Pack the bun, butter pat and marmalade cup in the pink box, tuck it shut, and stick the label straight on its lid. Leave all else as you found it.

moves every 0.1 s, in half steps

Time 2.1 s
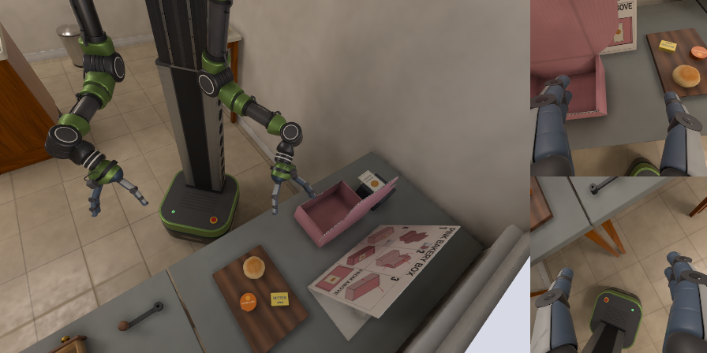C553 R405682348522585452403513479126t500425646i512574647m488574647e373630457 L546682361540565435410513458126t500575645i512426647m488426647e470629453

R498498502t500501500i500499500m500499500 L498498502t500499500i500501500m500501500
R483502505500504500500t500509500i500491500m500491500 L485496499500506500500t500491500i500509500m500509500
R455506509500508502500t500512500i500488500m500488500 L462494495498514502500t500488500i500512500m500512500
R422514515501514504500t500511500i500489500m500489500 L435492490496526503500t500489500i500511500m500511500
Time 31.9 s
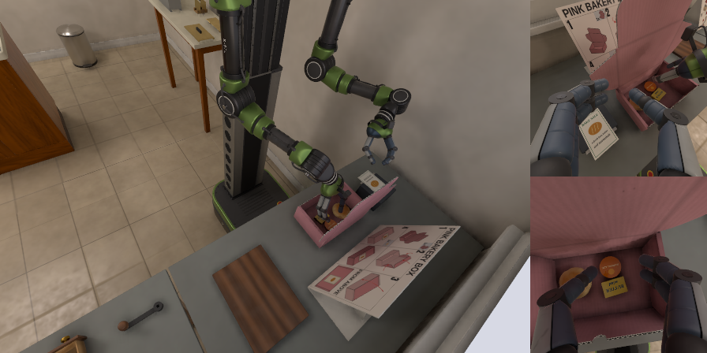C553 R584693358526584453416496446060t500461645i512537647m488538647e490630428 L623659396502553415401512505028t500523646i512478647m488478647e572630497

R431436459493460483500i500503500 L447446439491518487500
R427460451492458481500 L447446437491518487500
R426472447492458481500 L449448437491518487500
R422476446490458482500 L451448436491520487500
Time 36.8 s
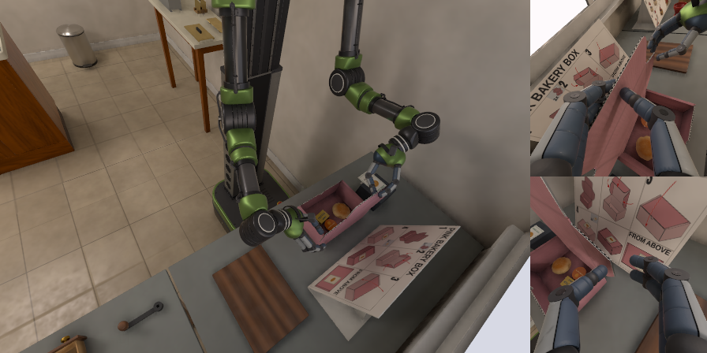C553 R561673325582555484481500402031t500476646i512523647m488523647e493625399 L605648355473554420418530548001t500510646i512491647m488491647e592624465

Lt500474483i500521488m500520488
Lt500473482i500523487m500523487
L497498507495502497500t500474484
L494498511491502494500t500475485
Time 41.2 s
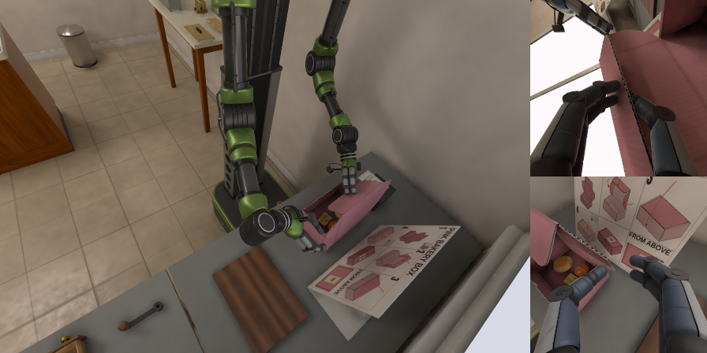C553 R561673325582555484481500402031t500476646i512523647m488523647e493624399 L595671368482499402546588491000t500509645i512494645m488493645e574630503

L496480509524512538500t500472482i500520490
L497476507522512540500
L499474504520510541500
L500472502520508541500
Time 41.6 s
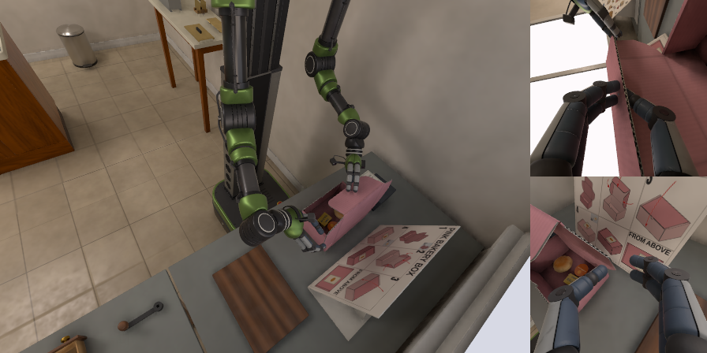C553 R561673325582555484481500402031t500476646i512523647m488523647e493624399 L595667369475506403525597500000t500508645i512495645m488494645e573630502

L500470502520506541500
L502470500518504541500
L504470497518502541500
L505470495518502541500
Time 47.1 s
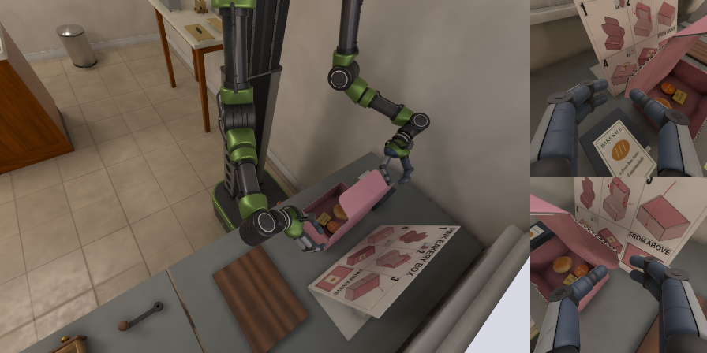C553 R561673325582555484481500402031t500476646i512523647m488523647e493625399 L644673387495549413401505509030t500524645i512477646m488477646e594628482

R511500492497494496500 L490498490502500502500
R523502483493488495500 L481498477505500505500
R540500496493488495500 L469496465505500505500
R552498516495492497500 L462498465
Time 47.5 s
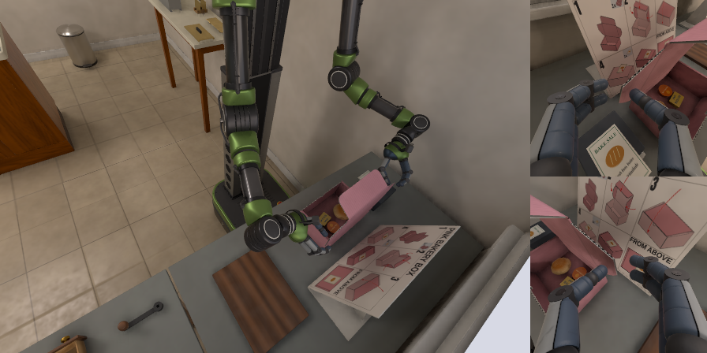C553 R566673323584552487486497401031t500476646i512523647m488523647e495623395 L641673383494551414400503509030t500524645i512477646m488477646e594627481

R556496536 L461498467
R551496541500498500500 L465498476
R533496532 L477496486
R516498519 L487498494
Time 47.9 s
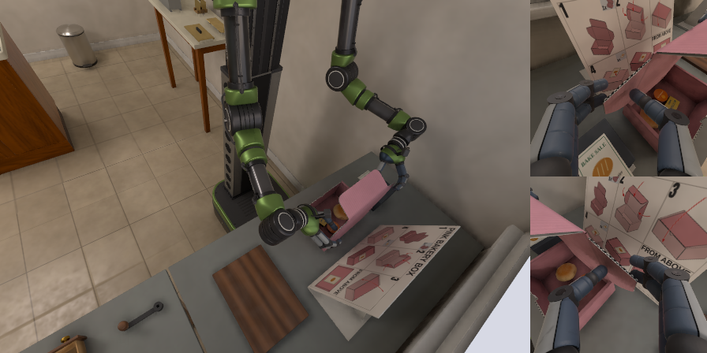C553 R574673329584552488487497401031t500476646i512523647m488523647e497624398 L636673379494552415400503509030t500524645i512477646m488477646e592628481

hold
hold
hold
hold
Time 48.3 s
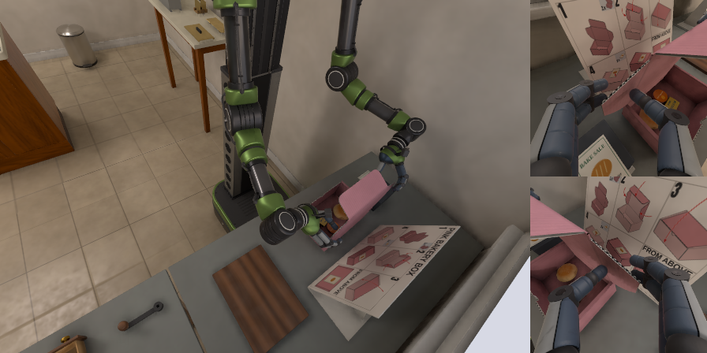C553 R574673329584552488487497401031t500476646i512523647m488523647e497624398 L635673379494552415400503509030t500524645i512477646m488477646e592628481

Rt500506500i500494500m500494500 Lt500495500i500504500m500504500
hold
R498498502498500498500t500506500i500494500m500494500 L501498504t500495500i500505500m500504500
R498498502t500506500i500494500m500494500 L501498504500502498500t500495500i500505500m500504500
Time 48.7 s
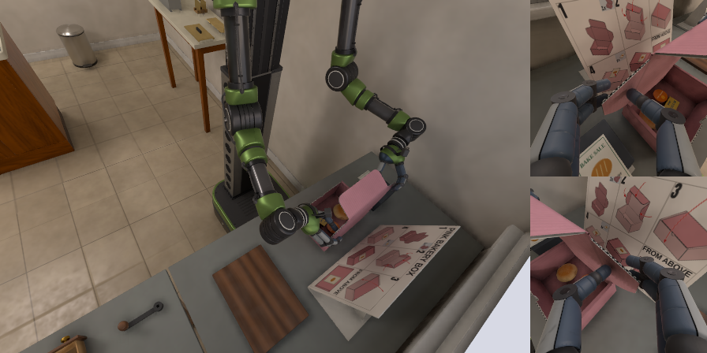C553 R574673329585552488487497401019t500482646i512518647m488517647e497624398 L636673379494551414400503509021t500519645i512481646m488481646e592628481

R499498504498498498500t500506500i500494500m500494500 L499498504t500495500i500504500m500504500
R499498504500498500500t500506500i500494500m500494500 Lt500495500i500505500m500504500
R497498505500496500500t500501499i500494499m500499499 L495498505500502500500t500495500i500505500m500504500
R495498507500496500500i500494499 L495498505500504500500t500495500i500505500m500499500
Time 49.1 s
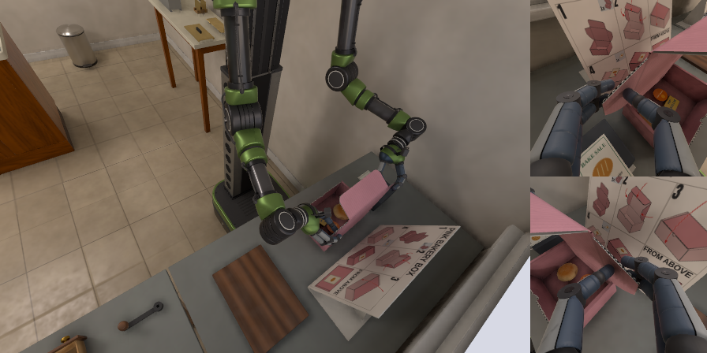C553 R574673330585552489489496401010t500485646i512511647m488515647e497624398 L635673379493551415401503510011t500514646i512487646m488484647e592628481

R493498507500496500500i500494500 L493498507t500501500i500505500m500499500
R494498509500494500500i500495500 L493498507500504502500i500505500
R494498511i500501500 L490500510i500505500
R494498513500496502500t500506498i500497498m500495498 L488500511502502502500t500501500i500505500
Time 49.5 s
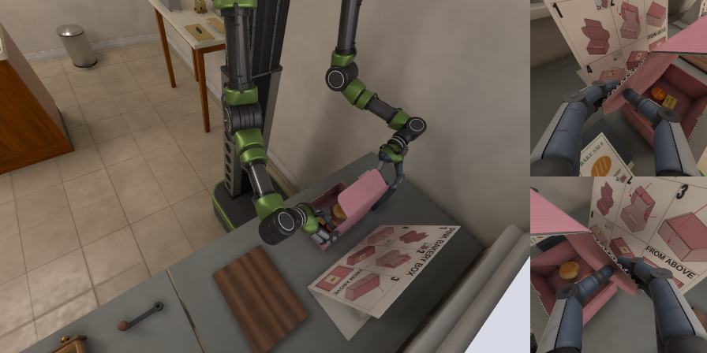C553 R573673331585552491492496400009t500485645i512507647m488515647e497624398 L634673380491552415401503512011t500515646i512492647m488482647e592628481

R493498516503498504500t500512495i500493496m500490496 L485498509t500496499i500501499m500503499
R496498519503502506500t500516493i500489494m500486495 L483498507504498501500t500490496i500505497m500508497
R499498527504512511500t500512494 L476496505511486502500t500484493i500509495m500513495
R503496534505524517500t500511495i500491496 L468496504517476503500t500490496i500507497m500509497
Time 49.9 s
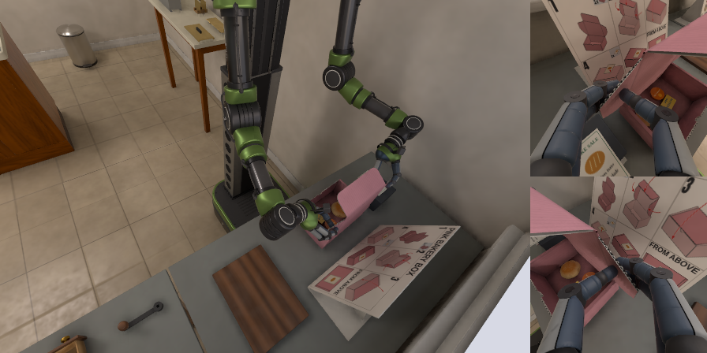C553 R572673334582556490489498401000t500491642i512504645m488512646e496625401 L631673381494555417400501508001t500508643i512494645m488485646e589629483

R505496536507536517500 L466494503519464502500i500508497m500509497
R507494533507542513500t500508497i500490495m500488495 L465494501515460503500i500510495m500511496
R510496531506544509500i500488495m500487495 L469494496511456502500t500495497i500513493m500513495
R511496526503546506500 L473496495507456503500t500495498i500515493m500514495
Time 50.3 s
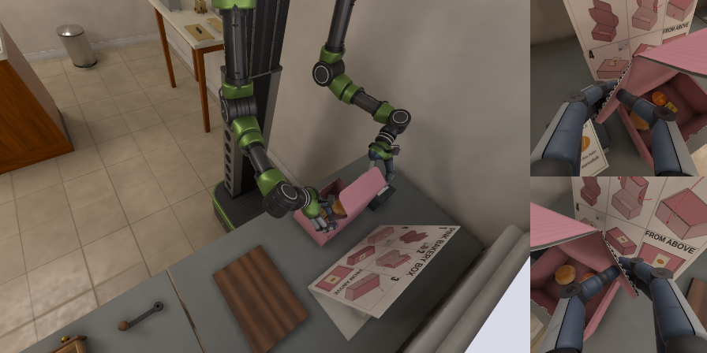C553 R573672338574563475469499405000t500493642i512505645m488512646e493629414 L627673382510563423401500488000t500505642i512493646m488485646e580630490

R513498526503546504500 L474498493504454501500
R513500524500546502500t500506498i500486493m500489495 L476498492502454502500m500512495
R513498524500546500500 L476498491500454500500
R513500524500546498500m500493496 L476500491498454500500
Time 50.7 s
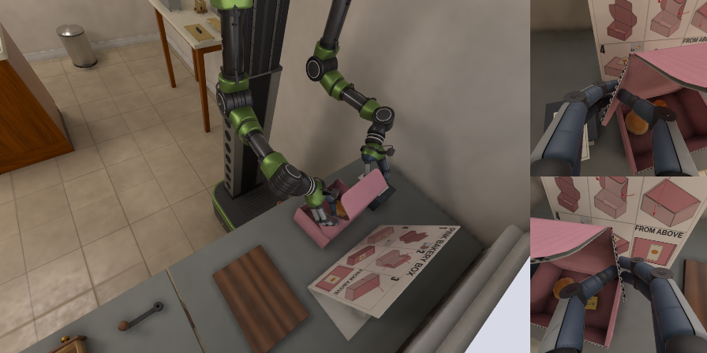C553 R575672341561565455441499419000t500492643i512506646m488508645e488630426 L624673381532565431409500458000t500505642i512493646m488488645e574630497

R515500524500546498500 L476500491498454500500
R513502524497546496500 L474502491496454499500i500516492m500509497
R509506527492544491500i500484492m500494498 L471506498489458494500
R502510532487538484500 L466512505482466489500
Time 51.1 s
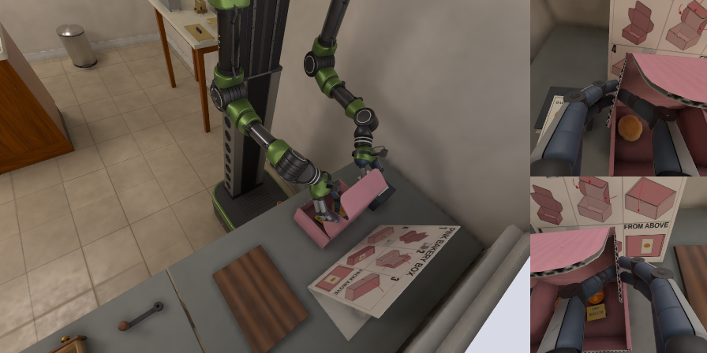C553 R576673344549562438422500438000t500492643i512507646m488508644e483630434 L621673380550562440423500436000t500506642i512493646m488489645e572630503

R489520539477524478500 L463520518472480483500
R478528543471512475500 L463528528469490478500
R475532538471502477500i500483491m500496498 L469532531471498477500i500518491m500505498
R477530529476500482500 L479532527478500480500
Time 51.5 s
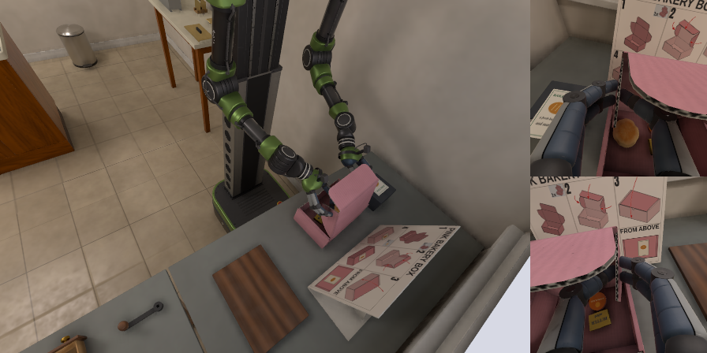C553 R574675350550546427417502444000t500492643i512507646m488507644e475629442 L616675383560546435427497431000t500506643i512492646m488490644e571628512

R484528522481498485500 L485530519482502483500
R485528517481496487500 L489530516484504483500
R483534516477490488500 L490536520484510481500
R481538516473484487500 L492542524483514477500
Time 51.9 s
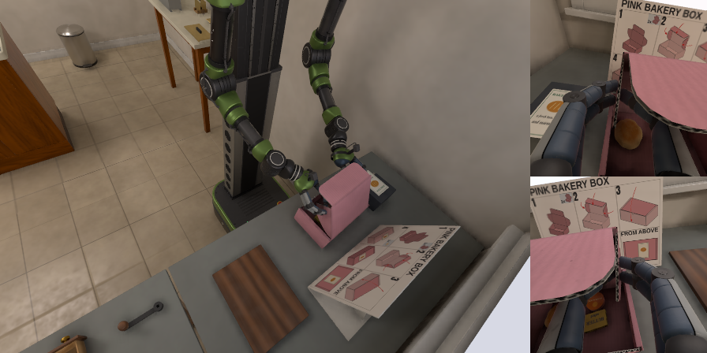C553 R571679353555533423418502442000t500491643i512507646m488507644e473628445 L613679387562532429425497433000t500507643i512493646m488490644e570628515

R479542516468484484500 L491546524479514474500
R479546518466486480500i500483491m500498499 L488548523471512469500
R482550520463492477500 L486552523468506470500
R483554520462496473500 L490556520465502468500
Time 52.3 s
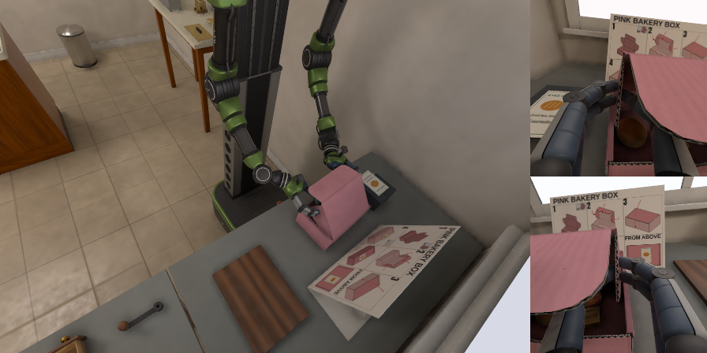C553 R567687356564508424424499435000t500491643i512507645m488507644e477629443 L610687391560507420420500440000t500508643i512493646m488491644e571629512

R487552515464500474500 L493554516468498472500i500518490m500502499
R490546510469500478500 L496548513473498475500
R493530505478502484500 L498534509482498483500
hold
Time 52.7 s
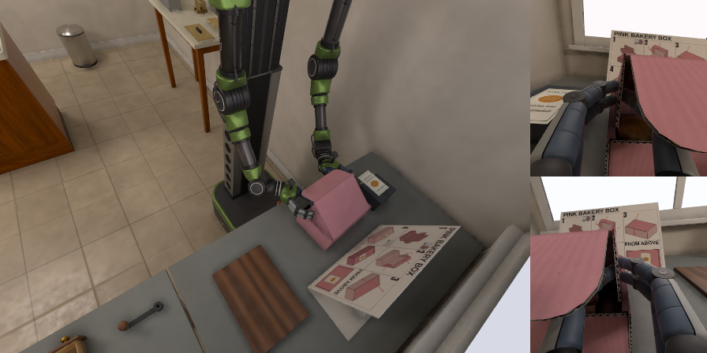C553 R565694358564489424423498436000t500491643i512506645m488507644e486630431 L609693393560488421421501439000t500508643i512494645m488491644e575630497

hold
Rt500510496i500483492
hold
Lt500490496i500518491m500502500
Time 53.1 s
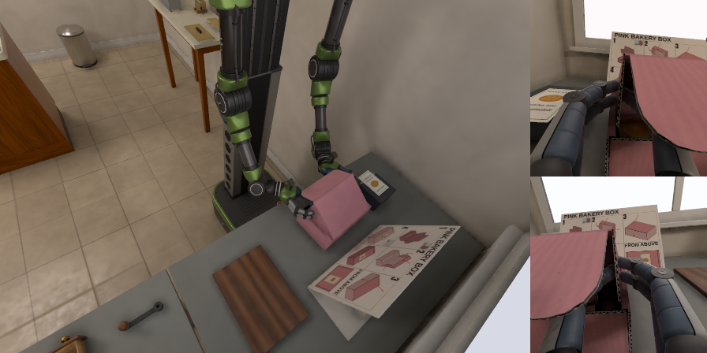C553 R565694358563486424423498436000t500491644i512505645m488507644e487630429 L609694394561486422421501439000t500509644i512494645m488492644e576630495

L500500500500500500500
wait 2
Ri500482491m500497500
Rt500508496i500486493m500498500 L498500502t500492497i500514493m500501500
R498500502t500503499i500495498m500499500 L498502502t500497499i500505498
Rt500499500i500501500m500501499 L498504502502500498500t500501500i500499500m500499500
Rt500498500i500502500m500503500 Lt500502500i500498500m500498500
R498498502t500497500i500503500m500504500 L498502502t500503500i500497500m500496500
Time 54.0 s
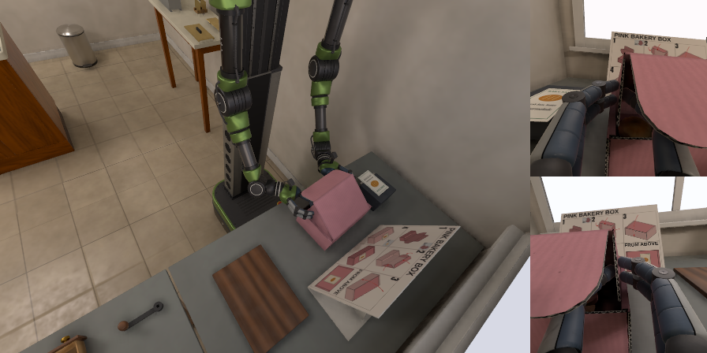C553 R565694358564486424423498436002t500489644i512507645m488508644e487630429 L609694394560486422421501439002t500510644i512492646m488491645e576630495

Rt500496500i500504500m500505500 Lt500504500i500496500m500495500
Rt500492501i500511501m500508501 Lt500513500i500485500m500486501
Rt500493501m500508502 Lt500518501i500480501m500482502
Rt500494501i500508501
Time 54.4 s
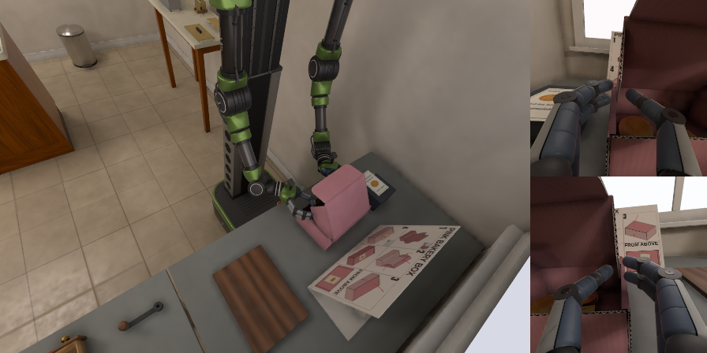C553 R565694358564486424423498436016t500482645i512516646m488515645e487630429 L609694394560486422421502439025t500522645i512480646m488480646e576630495

Rm500504501 Lt500509501
hold
Ri500501500m500502500 Li500498500m500498500
Lt500501500
R497498505
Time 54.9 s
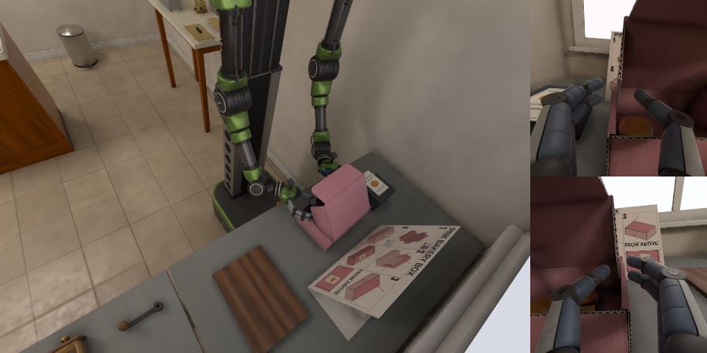C553 R565694358564486424423498436023t500479645i512520647m488520646e487630429 L609694394560486422421502439043t500531646i512470647m488470646e576630495

R490498512498498500500
R473494530496496503500 L495498505
R456488543491492506500 L492498510
R447484539484486513500 L483494520
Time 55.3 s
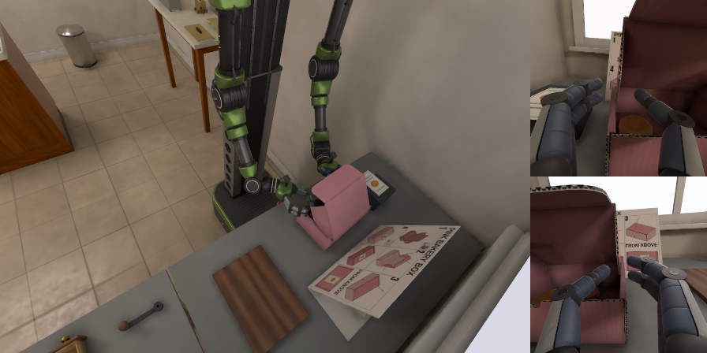C553 R560693363566486426425494434024t500479645i512520647m488520646e484630434 L609694394560486421421502439044t500531646i512470647m488470646e576630495

R450484524477480519500 L478490531500502500500
R462486503472476524500 L468484543504506497500
R475490487470474524500 L461476552506510497500
R486492472471474526500 L460468555509516494500
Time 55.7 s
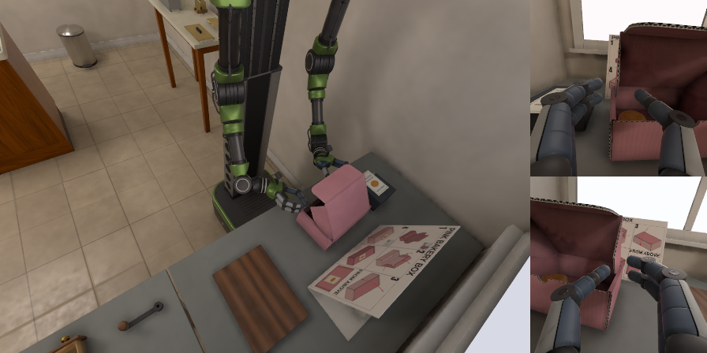C553 R554691364578484439437474427024t500479645i512520647m488520646e483630440 L603691401557488419419504442044t500531646i512470647m488470646e573630505

R493492465471474526500 L461460552513522491500
R498494460472474526500 L468458543515524491500
R503492455472474526500 L472458536515524491500
R507494454472474526500 L479458527515524491500
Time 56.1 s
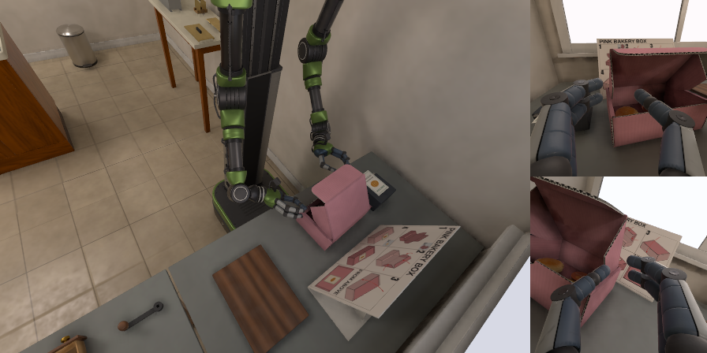C553 R554690358587488452452455424024t500479645i512520647m488520646e485630433 L598685408547492412413511453044t500531646i512470647m488470646e566626521

R511494451472474526500 L483460520514524489500
R514494448474476525500 L486462513514526489500
R518494447474476525500 L486462511514526489500
R524494446474474525500 L487464507517526491500
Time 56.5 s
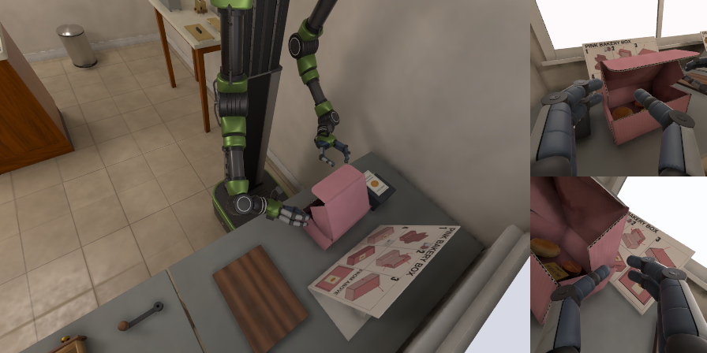C553 R556689350594495467472437427024t500479645i512520647m488520646e487630424 L595679410533497406408520467044t500531646i512470647m488470646e556623525

R528494444473474528500 L489464504517524491500
R534494442473474528500 L488462500516524489500
R535496442475474529500 L487462496516524489500
R540498443475472529500 L484462491516524489500
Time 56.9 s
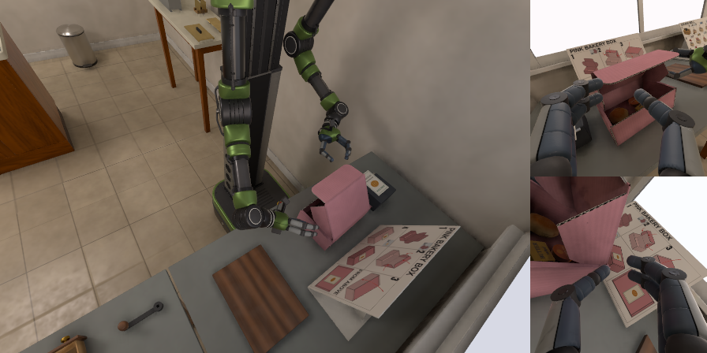C553 R562689340598506483494424436024t500479645i512520647m488520646e490628411 L592672410519505402406529483044t500531646i512470647m488470646e550621525

R542500445475472529500 L482462483516522489500
R543502447473474530500 L479462474518522488500
R541506451473474530500 L476464462518520486500
R541508457473474530500 L474464450518518486500
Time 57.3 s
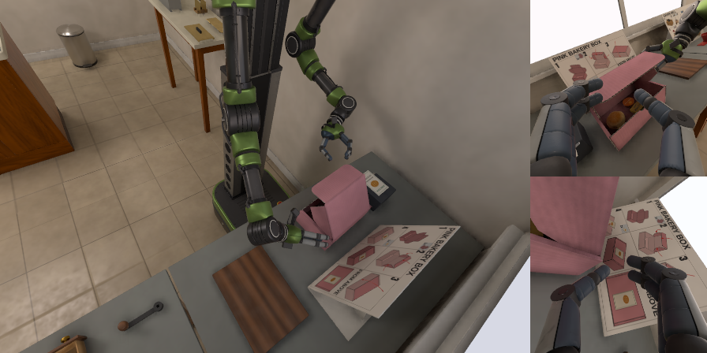C553 R569690331598522496517416449024t500479645i512520647m488520646e496624398 L589667406507515401407536499044t500531646i512470647m488470646e552622525

R537512462475472529500 L472466438517518484500
R535514469475472527500 L472468430519518484500
R531518473473472528500 L476470427521516484500
R529522480473474528500 L482472430522516486500
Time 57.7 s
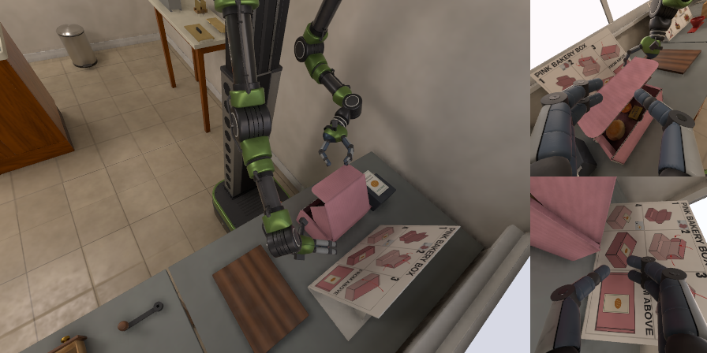C553 R576694325591540509541414469024t500479645i512520647m488520646e503618387 L584661393498527404412545514044t500531646i512470647m488470646e562625522

R526524487473474530500 L487474435522516486500
R523526491473474528500 L492474440520516486500
R522526496473472528500 L495476444520518486500
R521530502473472528500 L495478446522518488500
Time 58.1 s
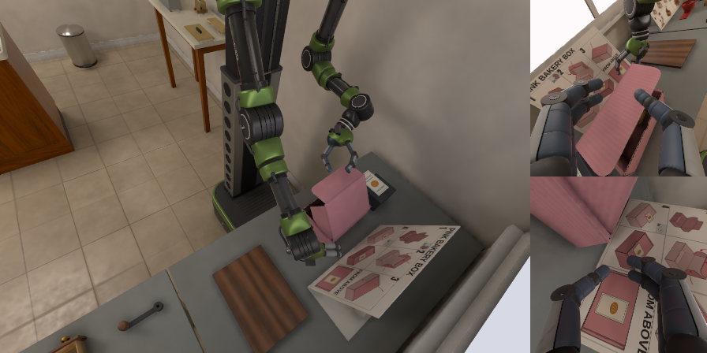C553 R580699323581556515558419490024t500479645i512520647m488520646e510613382 L582657382491539408418549529044t500531646i512470647m488470646e570629511

R522532508473474528500 L493482446522518488500
R521534514472474526500 L491488445520516490500
R522534520474476523500 L488496447518516490500
R522534530480480520500 L485504456515512493500
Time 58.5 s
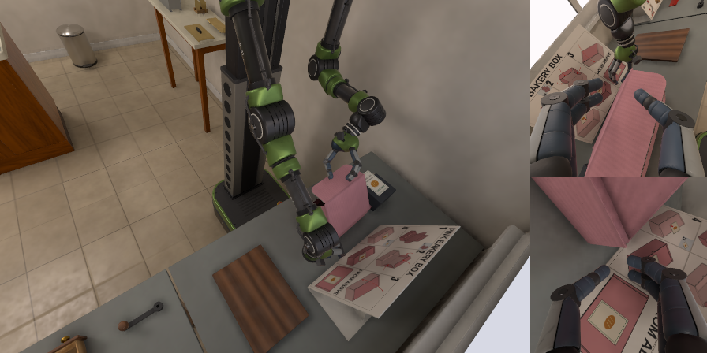C553 R583705325569570517569429512024t500479645i512520647m488520646e516610381 L581656373486550415424550542044t500531646i512470647m488470646e575630497

R521530537485486515500 L484510469509508494500
R516520529492492510500 L489510484
R508508519
hold
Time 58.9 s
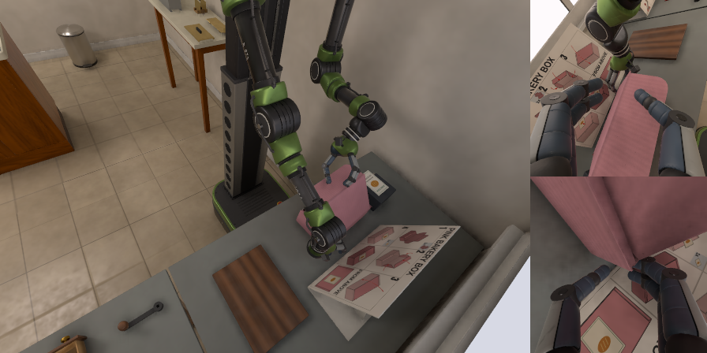C553 R586709329564575517572433519024t500479645i512520647m488520646e520610383 L579658370485553416426550545044t500531646i512470647m488470646e577630491

hold
hold
R496498513500498500500 L496514509498500498500
R492498522 L493530516495498495500
R492498524 L493548518
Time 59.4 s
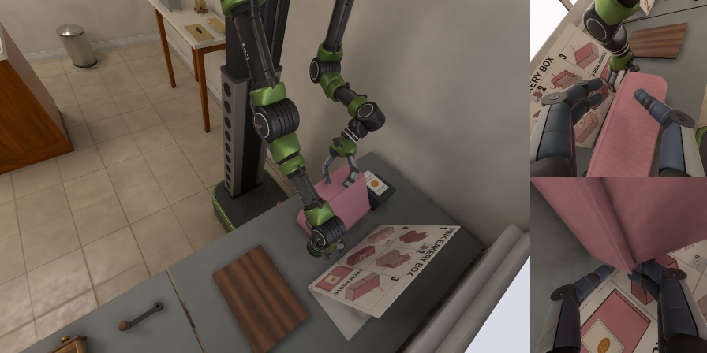C553 R586709330564575518572433519024t500479645i512520647m488520646e519611385 L578660370485552416427551545044t500531646i512470647m488470646e577630493

L498554511
L507556496500500502500
L515550485505500505500
L518538480510500508500
